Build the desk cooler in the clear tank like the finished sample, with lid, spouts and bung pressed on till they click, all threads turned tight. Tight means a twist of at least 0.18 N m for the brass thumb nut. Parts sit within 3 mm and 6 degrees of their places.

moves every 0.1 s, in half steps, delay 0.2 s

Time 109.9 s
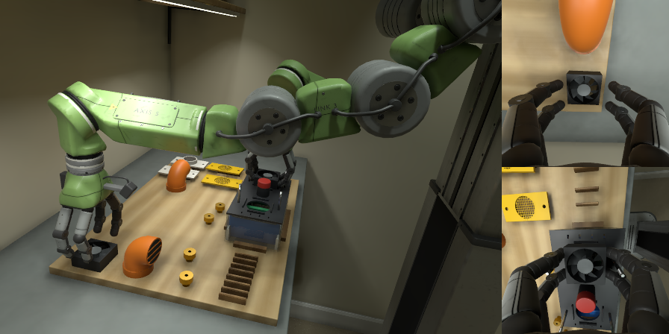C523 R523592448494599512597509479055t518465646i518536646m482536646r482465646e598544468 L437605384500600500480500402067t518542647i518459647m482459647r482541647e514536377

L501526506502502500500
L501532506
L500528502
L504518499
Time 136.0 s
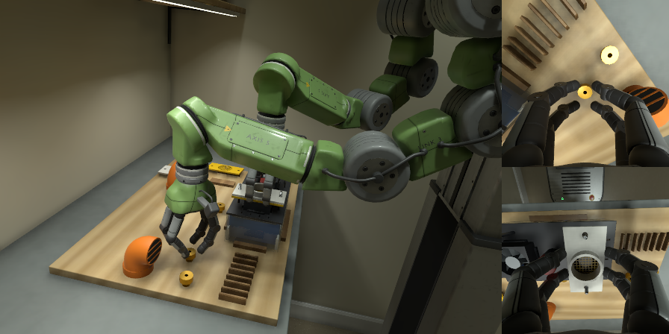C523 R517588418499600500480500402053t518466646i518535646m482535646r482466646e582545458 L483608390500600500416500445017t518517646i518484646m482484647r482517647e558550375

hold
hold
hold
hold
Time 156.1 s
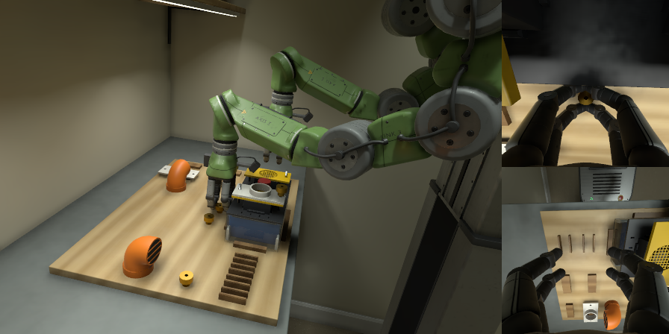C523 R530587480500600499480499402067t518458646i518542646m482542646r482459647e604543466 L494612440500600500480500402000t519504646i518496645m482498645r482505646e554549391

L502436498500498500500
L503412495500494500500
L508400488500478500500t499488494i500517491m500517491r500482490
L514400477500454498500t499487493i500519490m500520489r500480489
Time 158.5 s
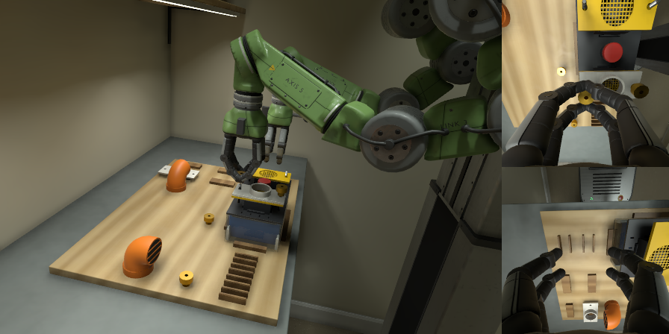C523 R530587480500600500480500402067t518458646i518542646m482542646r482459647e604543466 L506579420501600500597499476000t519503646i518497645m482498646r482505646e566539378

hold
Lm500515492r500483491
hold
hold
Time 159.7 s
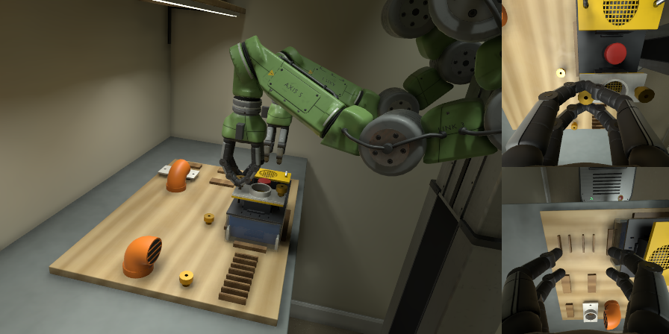C523 R530587480500600500480500402067t518458646i518542646m482542646r482459647e604543466 L505582420500600500597499476000t519504646i518496646m482498646r482505646e566540379

L502508500i500516491
Lt500488494i500517490m500517491r500482490
Lt500486493i500520489m500519489r500479489
Lt500485492i500522487m500521487r500477487
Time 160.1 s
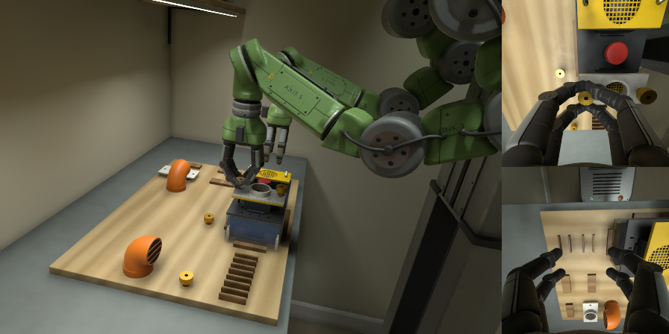C523 R530587480500600500480500402067t518458646i518542646m482542646r482459647e604543466 L505583420500600500597500476000t518504646i518496646m482498646r482505646e566541378

R496500501t500501500i500498500m500498500r500502500 Li500523487
R474498503i500499500m500499500r500501500 Lt500492494i500515491m500513492r500485491
R447496508 Lt500505499i500499498m500496499r500501498
R417494513 Lt500514500i500487500m500484501r500513500
R399496516 L500496502502498500500t500516502i500483502m500482502r500516501
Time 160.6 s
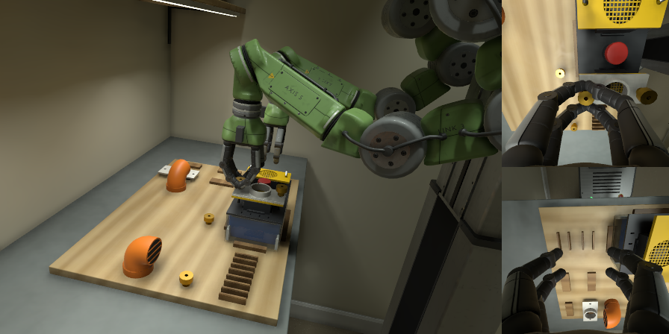C523 R526587480500600500480500402066t518459646i518541646m482541646r482459647e601543467 L505583420500600500597500476000t519504645i518497645m482498645r482505646e566541378

R391496518 L496474503502488500500m500483503r500515502
R389496518 L489454504500476500500t500503501i500494501m500493501r500506501
R391498518e439494511 L475452507498450500500m500498500e471470518
R391500516e399484516 L463466511500424500500m500501500r500499500
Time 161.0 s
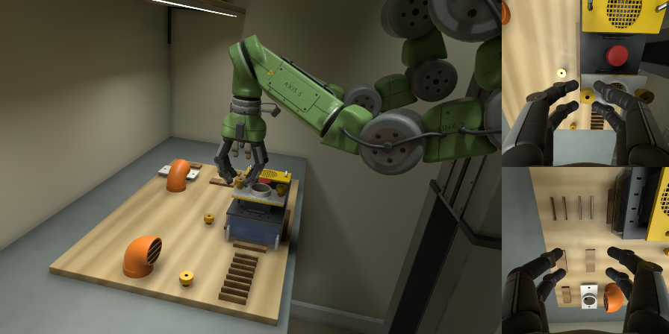C523 R505587483501600499480499402066t518459646i518541646m482541646r482459647e581542470 L504580421500600501598500481023t519520647i518481647m482480647r482520647e566540379

R389504516502500502500 L458494514500412500500
R387506516 L456524514500412500500
R391512518 L458558514500418500500
R393516517 L465586510500430500500
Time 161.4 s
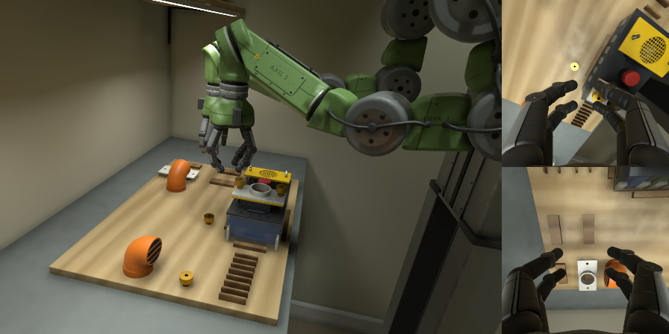C523 R482587487501600500480500402066t518459646i518541646m482541646r482459647e559539474 L497576423501600500594499534024t519520647i518480647m482480647r482520647e559534382

R399528516 L479604506500450502500
R407538515 L488606502501470504500
R433544510 L496588501501484504500
R462544505 L500564500500494502500
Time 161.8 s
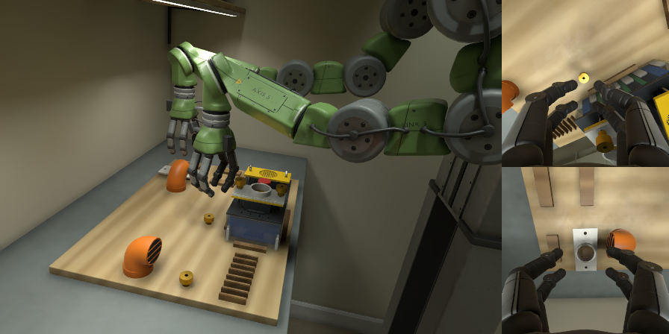C523 R459593491501600500480501402066t518459646i518541646m482541646r482459647e538532477 L490594426501600500570499572024t519520647i518480647m482480647r482520647e554538385

R486530502 L504534499
hold
R504500499
hold
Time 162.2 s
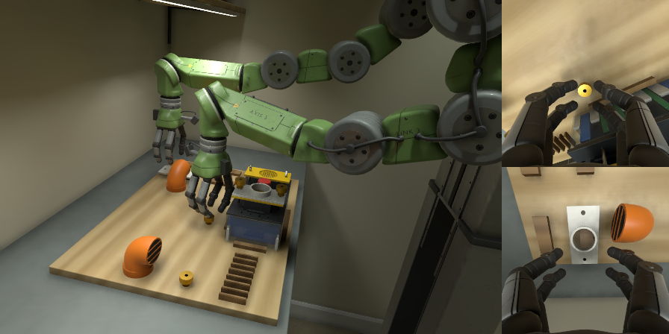C523 R451600492500600500480500402066t518459646i518541646m482541646r482459647e527527479 L489606426501600500566500575024t519520647i518480647m482480647r482520647e554544385

hold
L500500498
R502508502
R502522502
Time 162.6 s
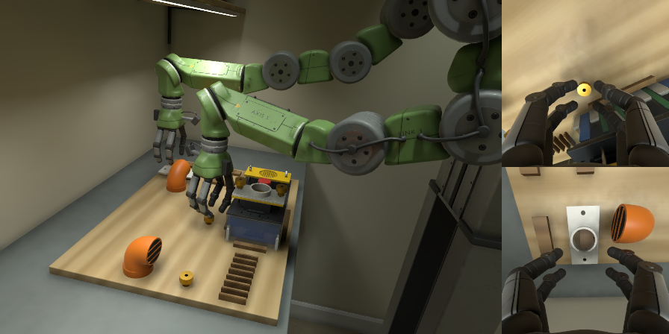C523 R452600492500600500480500402066t518459646i518541646m482541646r482459647e528528479 L489606426500600500566500575024t519520647i518480647m482480647r482520647e555544385

R504534501e492496503
R504540501e491494504
R504542501
R504536499
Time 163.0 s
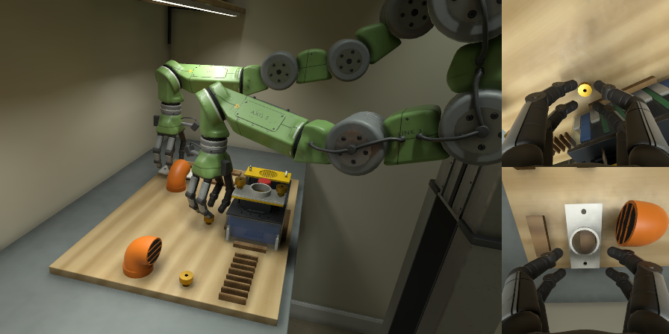C523 R451606492500600500480500402066t518459646i518541646m482541646r482459647e527528479 L489606426500600500566500575024t519520647i518480647m482480647r482520647e555544385

R504524497
hold
hold
hold
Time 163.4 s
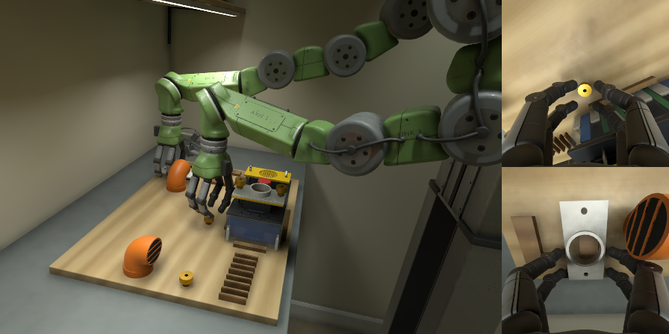C523 R451613492500600500480500402066t518459646i518541646m482541646r482459647e525527480 L489606426500600500566500575024t519520647i518480647m482480647r482520647e555544385

hold
R504498499
Rt500503500i500497500m500497500r500503500
Rt500508500i500492500m500492500r500508500
Rt500501500i500498500m500498500r500502500
Rt500505499i500492499m500492499r500508499
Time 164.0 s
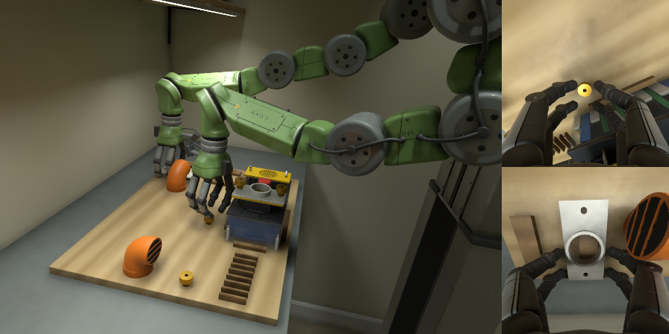C523 R451613492500600500480500402065t518460646i518540646m482540646r482460647e525527480 L489606426500600500566500575024t519520647i518480647m482480647r482520647e555544385

Rt500510499i500486498m500486498r500514498
Rt500513498i500482497m500482497r500518497
hold
hold
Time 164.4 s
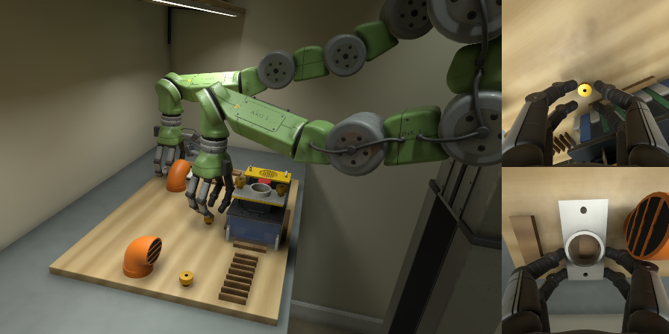C523 R451613492500600500480500402053t518465646i518535646m482535646r482465647e525527480 L489606426500600500566500575024t519520647i518480647m482480647r482520647e555544385

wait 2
R504494499
R504474499 Le496514503
R504452499
R504428499
R509414496
R520414488
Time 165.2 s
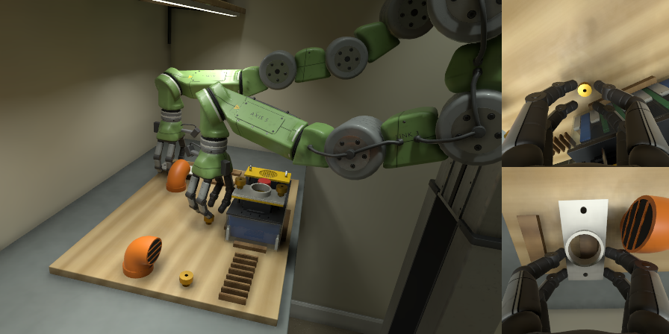C523 R451608492499600500480500402053t518465646i518534646m482534646r482465647e526527479 L489606426500600500566500575024t519520647i518480647m482480647r482520647e555546385

R538428477
R558442463
R576452450
R585464444
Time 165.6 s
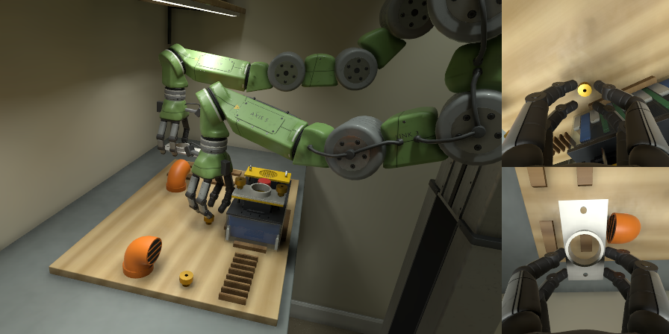C523 R455592490499600501480500402053t518465646i518534646m482534646r482465647e533528478 L489606426500600500566500575024t519520647i518480647m482480647r482520647e555546385

R589472443
R591482441
R591488441
R591492441
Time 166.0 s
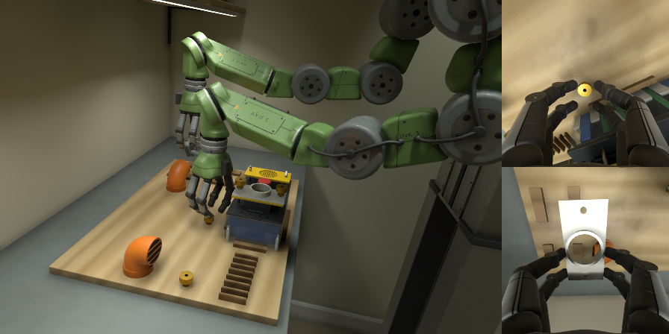C523 R472583479498600501480500402053t518465646i518534646m482534646r482465647e549534472 L489606426500600500566500575024t519520647i518480647m482480647r482520647e555546385

R591494441
R591496441
R591498441
R593502441499500496500
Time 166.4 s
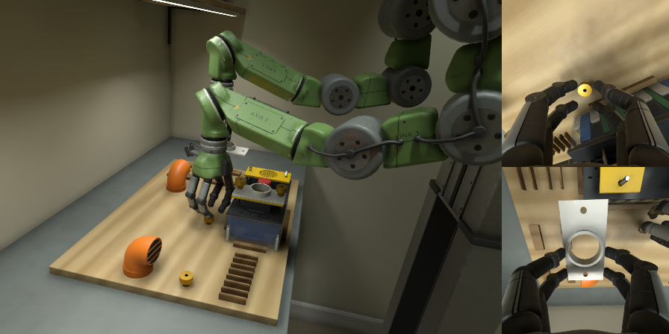C523 R490581467498600501480500402053t518465646i518534646m482534646r482465647e566538467 L489606426501600500566500575024t519520647i518480647m482480647r482520647e554546385

R589504443
R579506451
R562504460
R537504477
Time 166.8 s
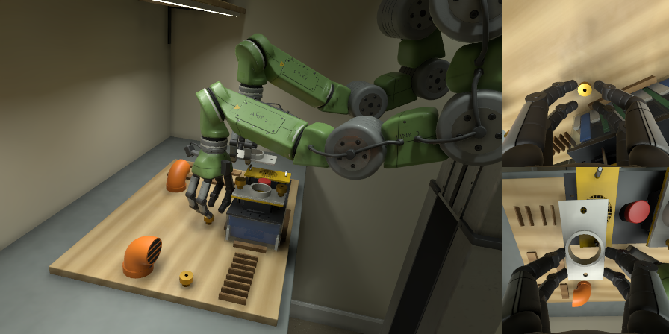C523 R509581455499600501480500402053t518465646i518534646m482534646r482465647e583541466 L489606426500600500566500575024t519520647i518480647m482480647r482520647e554546385

hold
hold
hold
hold
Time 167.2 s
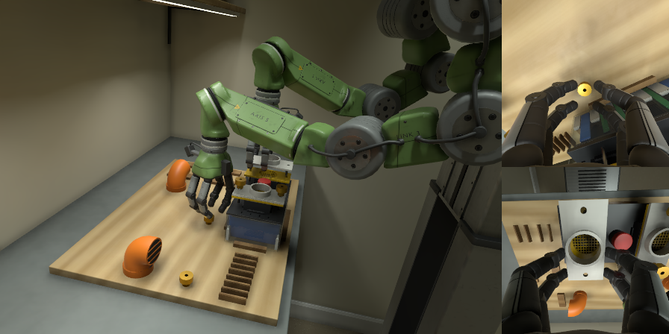C523 R517581450499600501480500402053t518465646i518534646m482534646r482465647e589542466 L489606426500600500566500575024t519520647i518480647m482480647r482520647e554546385

R504502497
R501506496500500498500
R497508496
R497514496502500498500
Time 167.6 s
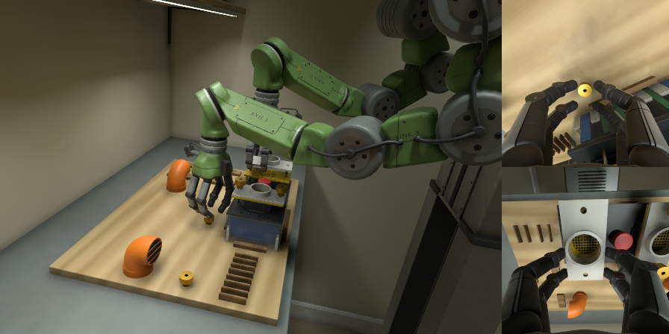C523 R517582450500600500480500402053t518465646i518534646m482534646r482465647e589542466 L489606426500600500566500575024t519520647i518480647m482480647r482520647e554546385

R500516498
R502512500
hold
hold
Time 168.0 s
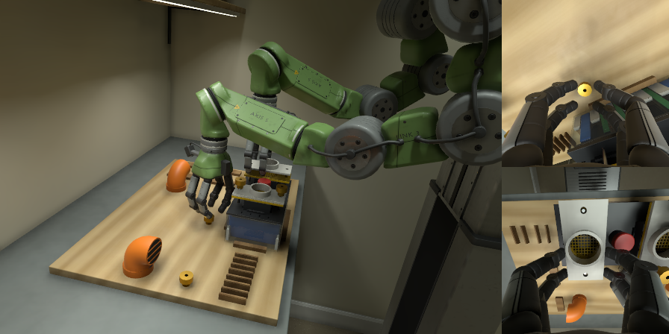C523 R516585449502600501480501402053t518465646i518534646m482534646r482465647e588543465 L489606426500600500566500575024t519520647i518480647m482480647r482520647e554546385

hold
R502512500
R502522500
R502518498
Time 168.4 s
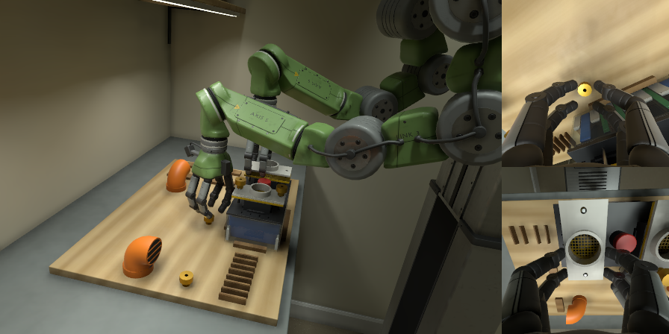C523 R517585450502600501480501402053t518465646i518534646m482534646r482465647e588543466 L489606426500600500566500575024t519520647i518480647m482480647r482520647e554546385

hold
hold
L500512500t500497500i500503500m500503500r500497500
L500524498t500495498i500507498m500506498r500494498
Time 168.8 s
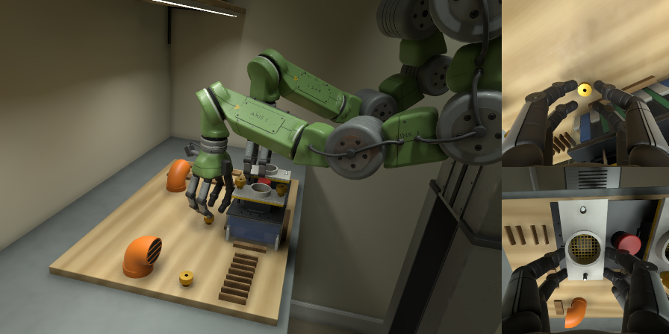C523 R516588450501600501480501402053t518465646i518534646m482534646r482465647e588545466 L489606426500600500566500575024t519520647i518480647m482480647r482520647e554546385

L500528498t500498500i500503500m500502500r500498500
L500524498
L500514500m500499501r500501501
hold
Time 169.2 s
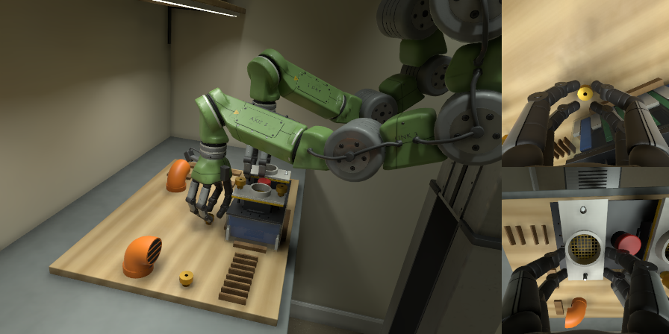C523 R516588449501600501480501402053t518465646i518534646m482534646r482465647e588545466 L489610426501600500566500575015t519516646i518485646m482484646r482516646e554547385

hold
hold
Rt500506499i500492499m500492499r500509499 Lt500494500i500506500m500505500r500495500
Rt500499500i500499500m500499500r500501500
Ri500501500m500501500r500499500 Lt500494500i500506500m500506500r500495500
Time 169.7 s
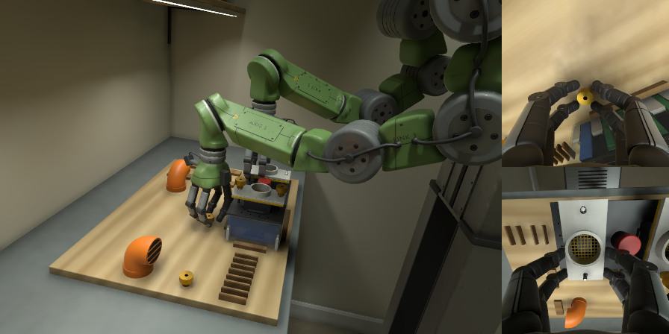C523 R516588449501600501480501402053t518465646i518534646m482534646r482465647e588545466 L489612426500600500566500575017t519517647i518484647m482483647r482517647e554548385

Rt500499500i500502500m500502500r500499500 Lt500494500i500506500m500506500r500494500
Rt500499500i500503500m500502500r500499500 Lt500494500i500506500m500506500r500495500
Rt500498500i500504500m500503500r500498500 Lt500495500i500506500m500506500r500494500
Rt500494500i500509500m500506500r500495500 Lt500497499i500504499m500503499r500497499
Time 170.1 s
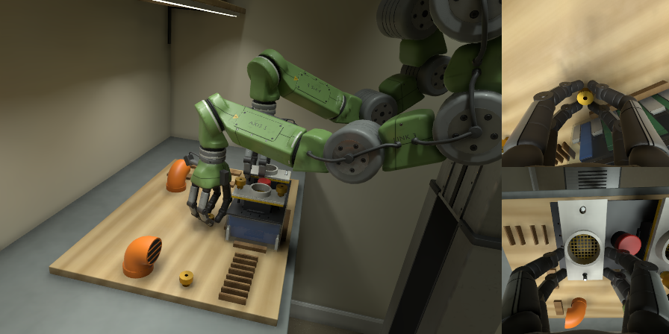C523 R516588450501600501480501402055t518463647i518534646m482536646r482463647e588545466 L489612426500600500566500575003t519509647i518490647m482490647r482511647e554548385

Rt500496500i500510500 Lt500494497i500508496m500507497r500493497
Ri500512501 Lt500491496i500513494m500512495r500489495
Ri500512501r500499500 Lt500490495i500514493m500513494r500488494
Ri500513500 Lr500488495
